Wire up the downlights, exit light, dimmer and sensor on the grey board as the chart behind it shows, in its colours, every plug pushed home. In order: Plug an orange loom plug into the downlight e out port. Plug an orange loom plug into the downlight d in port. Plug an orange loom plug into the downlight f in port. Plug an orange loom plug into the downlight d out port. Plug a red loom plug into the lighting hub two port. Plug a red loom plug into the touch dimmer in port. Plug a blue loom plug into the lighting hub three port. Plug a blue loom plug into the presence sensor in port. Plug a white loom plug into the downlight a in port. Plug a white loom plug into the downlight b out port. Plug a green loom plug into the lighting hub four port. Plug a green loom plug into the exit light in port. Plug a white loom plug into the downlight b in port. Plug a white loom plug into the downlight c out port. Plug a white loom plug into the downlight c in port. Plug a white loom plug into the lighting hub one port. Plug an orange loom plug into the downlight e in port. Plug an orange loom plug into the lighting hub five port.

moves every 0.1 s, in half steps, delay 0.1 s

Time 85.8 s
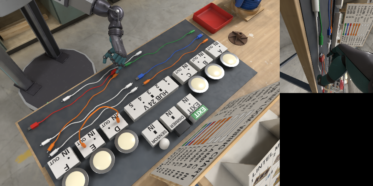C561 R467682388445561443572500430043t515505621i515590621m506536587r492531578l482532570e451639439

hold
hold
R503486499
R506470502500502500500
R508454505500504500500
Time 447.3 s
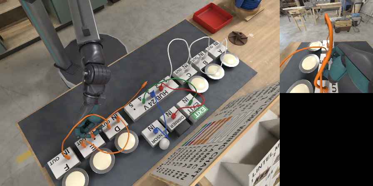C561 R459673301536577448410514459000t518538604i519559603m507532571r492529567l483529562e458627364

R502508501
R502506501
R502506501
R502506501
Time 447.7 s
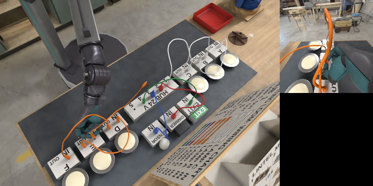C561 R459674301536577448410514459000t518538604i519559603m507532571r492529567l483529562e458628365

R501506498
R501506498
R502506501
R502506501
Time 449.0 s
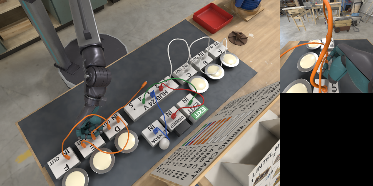C561 R459677301536577448410514459000t518537604i519559603m507534581r492530573l482531567e458630364

R504514498m500499496r500499496l502500496
R504516498m500499496r500499496l501500496
R504514498m500499496r500499496l501500496
R503512499i504483489m500499496r500499496l501500497
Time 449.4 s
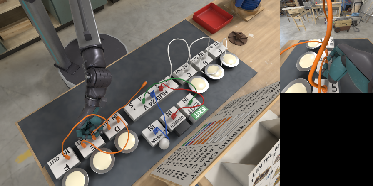C561 R459678301536577448410514459000t518537604i519559603m507533576r492529569l483531562e458632364

R503514499m500499496r500500496l501500497
hold
Rm500500497
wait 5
R503502499t501511494i502491495
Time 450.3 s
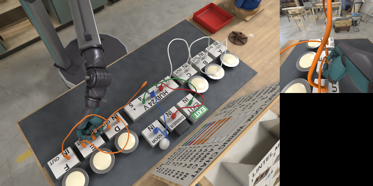C561 R459678301536577448410514459000t518537604i519558602m507532570r492529564l483531557e458632364

Rt499500500i500500501l500500501
Rt500499500i500501500l500500501
R503502499t500499500l501500500
Rt500499500i499500500l501500500
Rt500498500i499501500
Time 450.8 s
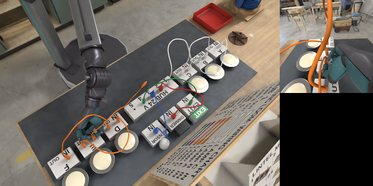C561 R459678301536578448410514459000t518536604i519560603m507532570r492529564l482531557e458632364

Rt499494500i499504501m500500501r500500501l500500501
Rt499491500i499509502m500500503r499501505l500500502
Ri499508502m499502510r499501506l500501509
Rt500497500i500504501l500501506
R501494503t500499500i500501500m500503509r500500506l501500506
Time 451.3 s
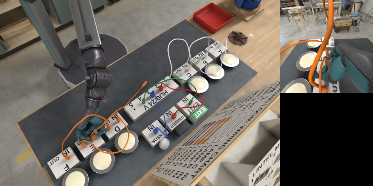C561 R459678301536577448410514459006t518528604i518567604m507532572r492529567l482530559e458632364

R493478512t499496500i499504500m500503508r500500505l501500505
R484460526t499493502i499507500m500501505r500500504l500500505
R472446541t498491503i498510501m500501503r500501503l500501502
R459444555t498489506i498510506m500501502l500501502
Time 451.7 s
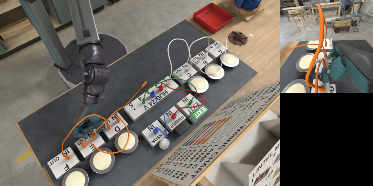C561 R457674304536577448410514460016t517523604i517573605m506536585r492530576l482531567e457628367

R447452566t498489510i498511511r500501501l500501502
R445464574500496500500t499490512i499510514l500501502
R456472579499488502500t501493509i500504510l500501502
R476480572499480502500t500497505i500501505
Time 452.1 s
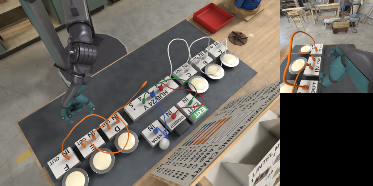C561 R448664315536577448410514459035t515511613i515585614m506536586r492531578l482532569e447619382

R504490554498472503500t500498502i500501501
R527500536498464503500
R537504528498462503500
R537504528498464503500
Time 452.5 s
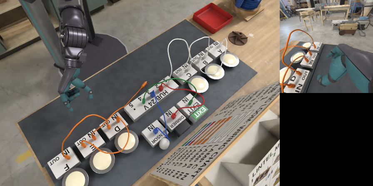C561 R446661330545577455420512441043t515506621i515589622m506537587r492531578l482532570e440617395

R535504527498464503500
R535504524498462503500
R536504522498462503500
R534504521499462502500
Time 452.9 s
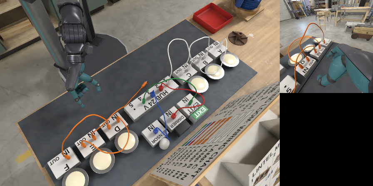C561 R454662336553578467439509421043t515505621i515590621m506537587r492531578l482532570e438617400

R533504523497462501500
R533504523496462502500
R536504522498462503500
R537504523498462503500
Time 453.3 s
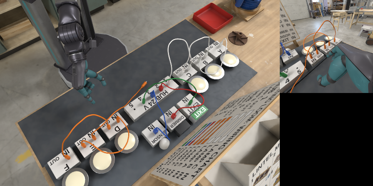C561 R461662342559579481462506408043t515505621i515590621m506537587r492531578l482532570e435618402

R536504522498462503500
R536504522499462502500
R536502522499462502500
R536504522498462503500
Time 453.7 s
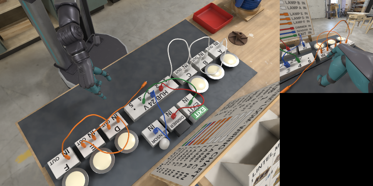C561 R469663347560580496489503401043t515505621i515590621m506537587r492531578l482532570e435619401

R536504522498462503500
R537504523499462502500
R537504523499462502500
R538504521498462503500
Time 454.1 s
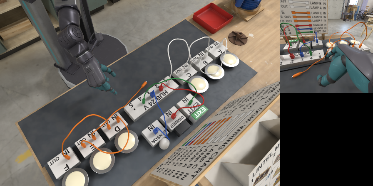C561 R476664353557582511517501401043t515505621i515590621m506537587r492531578l482532570e436619398

R538504521498462503500
R539506524501462503500
R543512529501462503500
R547522531498466503500
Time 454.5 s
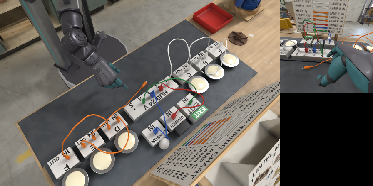C561 R483665359550583524543501410043t515505621i515590621m506537587r492531578l482532570e439620394

R550536533498472503500
R547542531499480502500
R535536524500486500500
R523524516500492500500
